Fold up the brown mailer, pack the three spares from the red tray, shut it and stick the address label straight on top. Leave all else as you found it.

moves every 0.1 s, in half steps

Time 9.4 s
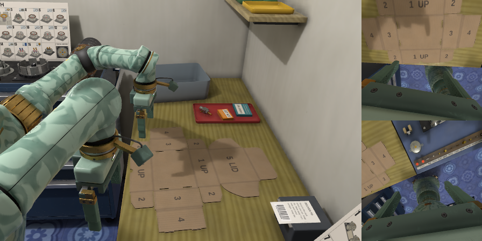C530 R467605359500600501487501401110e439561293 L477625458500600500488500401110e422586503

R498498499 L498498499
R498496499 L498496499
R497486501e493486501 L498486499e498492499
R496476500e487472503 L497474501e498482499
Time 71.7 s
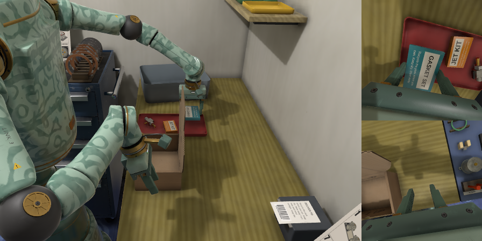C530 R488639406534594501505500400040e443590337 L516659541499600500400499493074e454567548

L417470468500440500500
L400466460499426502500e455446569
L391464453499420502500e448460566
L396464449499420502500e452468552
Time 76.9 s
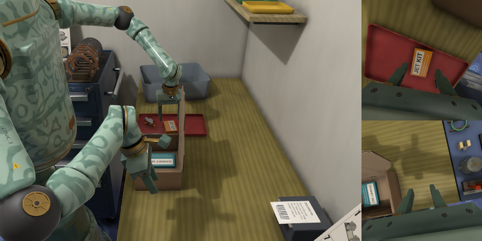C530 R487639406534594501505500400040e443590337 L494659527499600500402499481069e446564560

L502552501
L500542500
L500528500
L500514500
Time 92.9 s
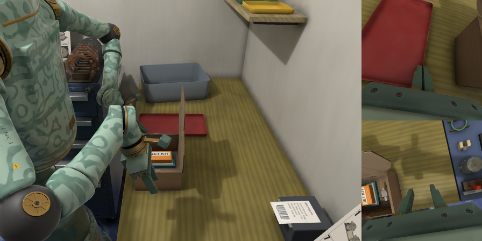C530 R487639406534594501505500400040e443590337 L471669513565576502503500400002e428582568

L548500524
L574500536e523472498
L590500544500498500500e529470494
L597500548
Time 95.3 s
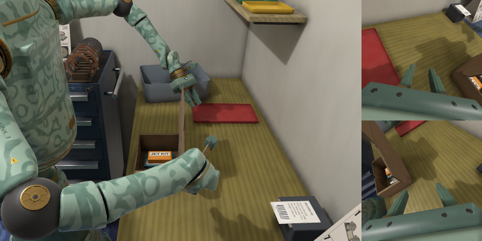C530 R518634410511571570597509475069e446585337 L521640526550569447431495428035e444551564

R530492511512456488507 L440444446490584493500e487500514
R532494531512460490500 L439444448490584493500e492510507
R533494554511466492500 L439446452492582494505e497516501
R525496568506480496500 L446454460493570496500e504520495
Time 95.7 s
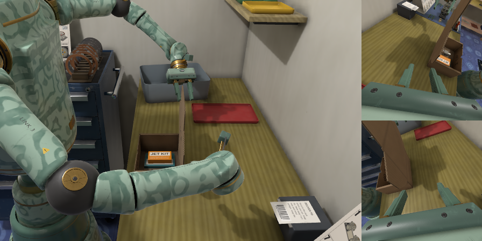C530 R525632418496564577600503503076e457588351 L509628515516563424403497477040e441552566

R516498563501494498500 L459464471493554496500
R506500538 L475478483495532497500
hold
hold
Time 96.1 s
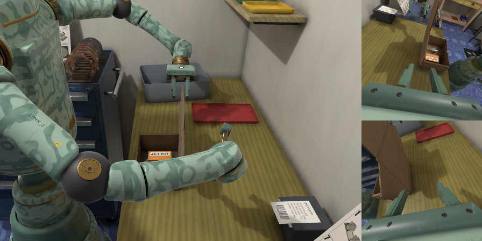C530 R526632424495564576600503504076e461588358 L505625513502561421400498496040e443553565

R500500500
hold
L498500499
hold
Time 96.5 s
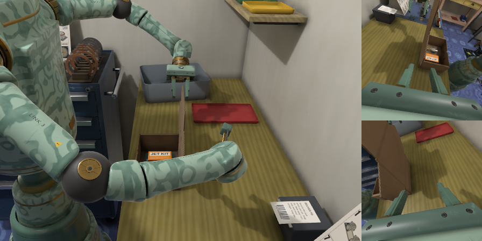C530 R526632425496564576600503503076e461588358 L504625512501561421400497496040e443553565

hold
hold
L501500471
L502500441
L504498411502502501500
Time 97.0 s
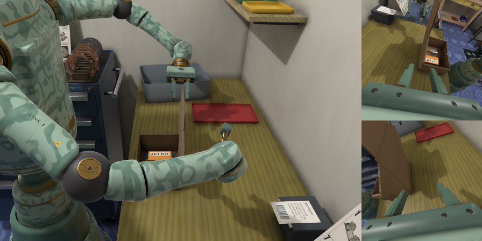C530 R526632425496564576600503503076e461588358 L505625507501561421400497496040e444553564

L505498400502502501491
L504498402
L502500414500500500494
L502498432
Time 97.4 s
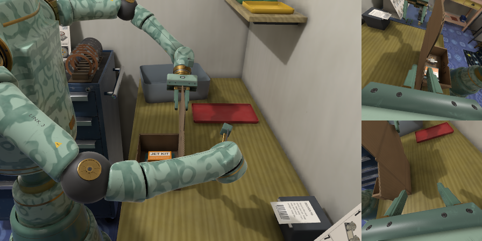C530 R526632424496564576600503503076e461588358 L505625489500562421400497497025e450553557

L501498449
L501498471
hold
hold
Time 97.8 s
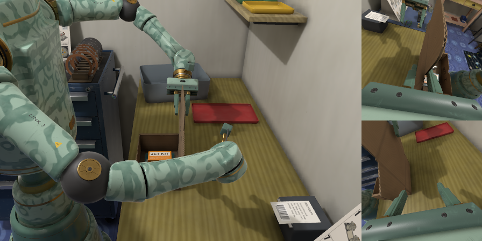C530 R526632424496564576600503503076e461588358 L506625480500562421400497497025e452553554

L497498501498500499475
hold
hold
L500500500
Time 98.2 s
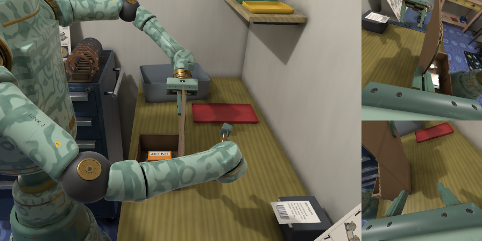C530 R526632424496564576600503503076e461588358 L506625480501561421400497497002e452553554

R496498500
R480498499
R462498501
R441498507
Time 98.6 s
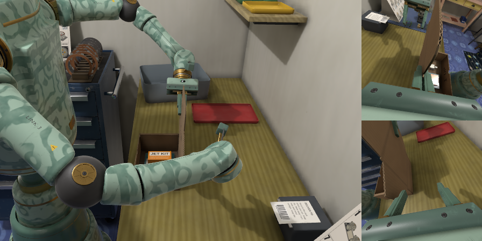C530 R524632425496564576600503503076e458589354 L506625480500561421400497497002e452553554

R432496516
R437496534
R448496557502500501500
R465498572
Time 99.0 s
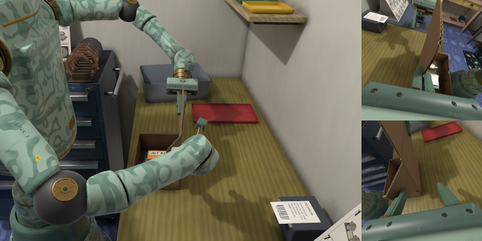C530 R510632431496565576600502503076e452591348 L505625480499561421400497498002e452553554

R480498577
R492498570
R498498555
R501498530
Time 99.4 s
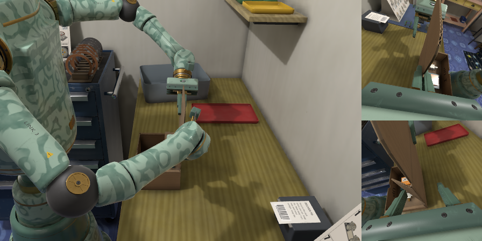C530 R508632444495565576600503504076e455593355 L506625480500561421400497497002e452553554

R499498511
hold
R499498502501502498460
R500500500501502498460
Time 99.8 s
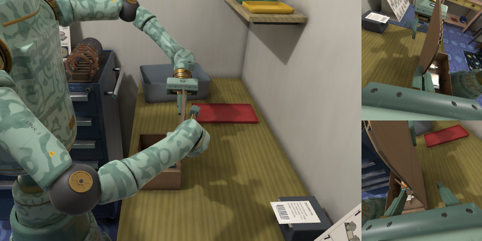C530 R507632446496564576600503503071e455593355 L506625480500561421400497497002e452553554

R500500500500500500460
R503498499500500500460
hold
hold
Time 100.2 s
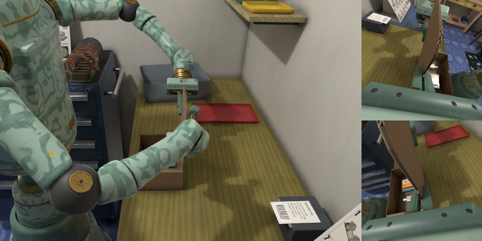C530 R507632446495564576600503504007e455594355 L506625480502561421400498496002e452553554

hold
hold
L500500500500500500500
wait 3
L500500500500500500500
hold
hold
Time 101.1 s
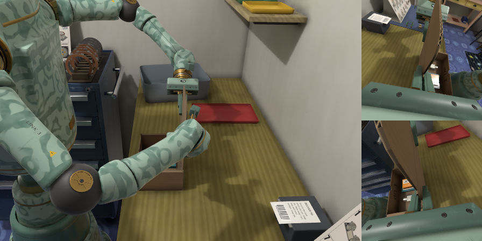C530 R507632446495564576600503505006e455593356 L507625480502561421400498496002e452553554

hold
hold
L498500499500500500518
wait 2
R498500499
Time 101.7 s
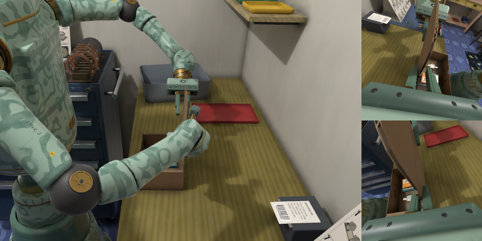C530 R508632446496564576600502503006e455594355 L507625480502561421400498496020e452554554

L497500516502502501526
L492506543505502503500
L487514563
L481524571504500500500
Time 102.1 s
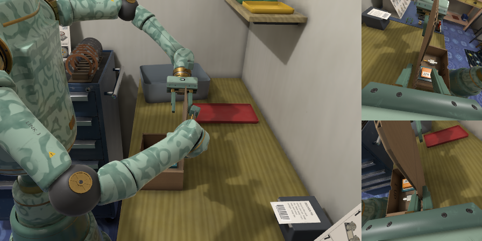C530 R508632445496564577600502503006e455594355 L505626487501563422400497497046e450553557

L469528563
L456524543
L447516516
L441506489
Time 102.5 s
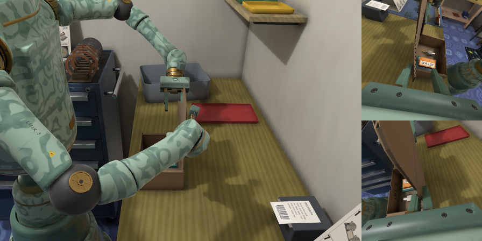C530 R507632446495564576600502505006e455594356 L498631497501564423400498496047e444554564

L449500464
L467500444501502503500
R501498498500506496500 L482502446501502498500
R496498500501506485500 L487506467502502492500
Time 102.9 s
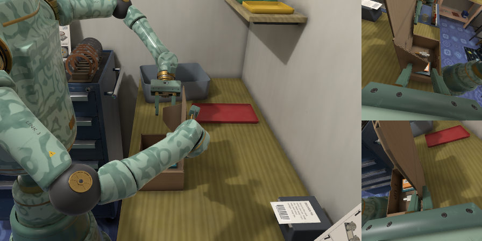C530 R507632445496564576600501505006e455594355 L490632488502565424400498497046e443553565

R490500502502504474500 L488512488503500486500
R486502502503502466500 L488518497504500482500
R484504501503500462500 L492520498505500480484
R487504500503500462500 L501520498505500480500
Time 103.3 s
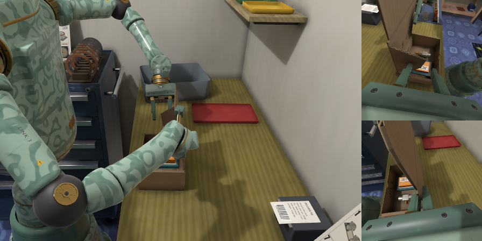C530 R505632445511563577598479503006e449597350 L488635487509566425401510497038e441554566

R488506501503500462500 L507520499505500480482
R488508501502500459500 L507520499505500480500
R487510503504500460500 L503520499504500482500
R487510503504500464500 L501522498506500483500
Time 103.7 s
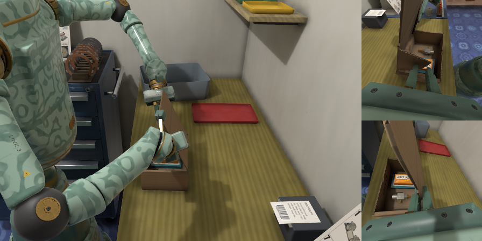C530 R503634445528557577588453503006e441601347 L490640487519567428403524497020e441557567

R488510501502498468500 L499522497505498485500
R491510500502498472500 L499518497504498487500
R493508501503500479500 L497506512504498491507
R496504503503500490500 L490486533507498499500
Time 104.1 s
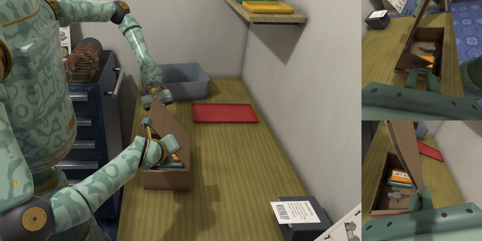C530 R501637445538550578577437503006e434605346 L489643488526567430406533497025e440559567

L492458543513496509511
L503428539523496516500
L515408528530494521508e525356463
L522400518533492523500e518376455
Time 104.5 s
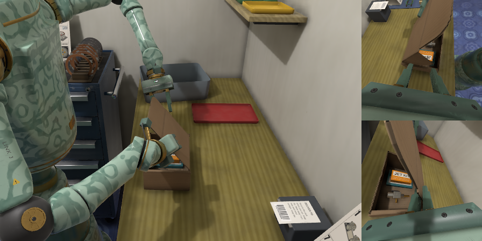C530 R501637446539550577577436503006e434605346 L489633495522576439404527498044e442537565

L526402506538492523507e517390444
L528404494540492524500e520404432
L523426467540494522505e533432418
L516460432540496518500e550456398
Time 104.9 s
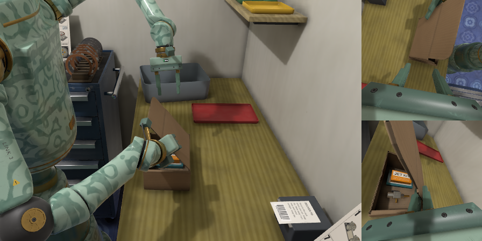C530 R501637446539550577577436503006e434605346 L495612493510593465401510497056e446518552

L509486409540498513500e563484381
L507498399539498512500e562508379
L506498407535498510508e550516384
L504498424527498509500
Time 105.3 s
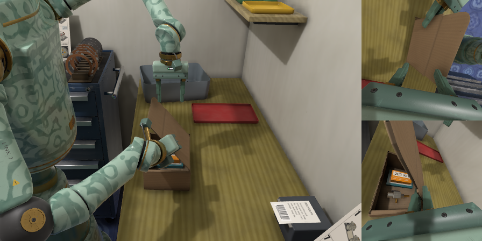C530 R501637445539550578577436503006e434605346 L496610473502600492400502497064e458517527

L502498450518498504500
L501500476
hold
L499500502
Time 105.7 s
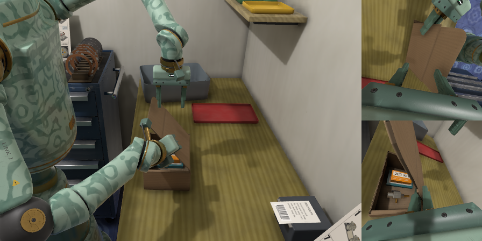C530 R501637445539550578577436503006e434605346 L497610467500600500400500496064e460518517

hold
hold
L491512500500506500500
L482528500500510500500
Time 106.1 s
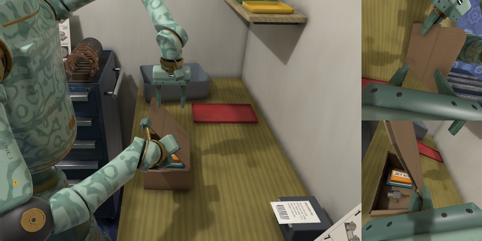C530 R501637445539550578577436502006e434605346 L496611467500600500400500498064e460518517

L470540501501510498500
L464546500501506494500
L464554500499502488500
L474562503500500482500e509524500
